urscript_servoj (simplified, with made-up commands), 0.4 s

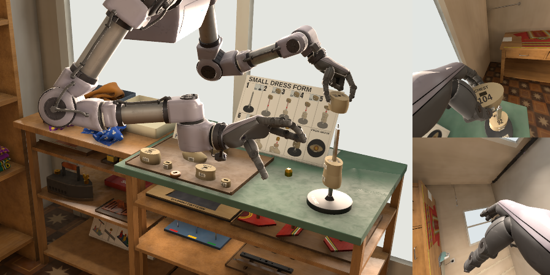R joints -40 14 138 97 17 -132, 381 -298 401, 80 -52 -32, 58 49 65, 96, tips 15 -12 123, 26 105 124, 5 106 125, -16 106 122, -40 102 103. L joints -6 23 124 21 -72 45, 467 309 357, 16 -41 -90, -92 -38 1, 52, tips 15 -13 124, 23 -79 125, 5 -80 125, -12 -43 55, -28 -40 51. Torso joints 711. Base. Camera 526 -1415 896, -26 89 -38, 96 28 2
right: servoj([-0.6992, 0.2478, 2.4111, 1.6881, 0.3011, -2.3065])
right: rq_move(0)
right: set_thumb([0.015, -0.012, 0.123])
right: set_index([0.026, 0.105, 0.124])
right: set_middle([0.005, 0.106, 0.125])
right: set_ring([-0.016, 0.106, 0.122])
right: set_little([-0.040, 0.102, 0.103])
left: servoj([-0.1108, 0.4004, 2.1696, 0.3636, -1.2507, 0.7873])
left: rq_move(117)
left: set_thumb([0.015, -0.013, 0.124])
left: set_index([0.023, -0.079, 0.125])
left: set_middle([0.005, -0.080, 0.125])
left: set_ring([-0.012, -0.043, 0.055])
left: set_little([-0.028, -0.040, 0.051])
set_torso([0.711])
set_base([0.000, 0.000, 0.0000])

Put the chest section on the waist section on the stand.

right: servoj([-0.6989, 0.2492, 2.4107, 1.6899, 0.3021, -2.3068])
left: servoj([-0.0501, 0.3702, 2.0769, 0.3587, -1.2220, 0.7460])
left: rq_move(156)
left: set_thumb([0.018, -0.044, 0.117])
left: set_index([0.022, -0.064, 0.122])
left: set_middle([0.005, -0.064, 0.121])
left: set_ring([-0.012, -0.042, 0.056])
left: set_little([-0.027, -0.040, 0.051])
set_base([0.000, 0.000, 0.0001])
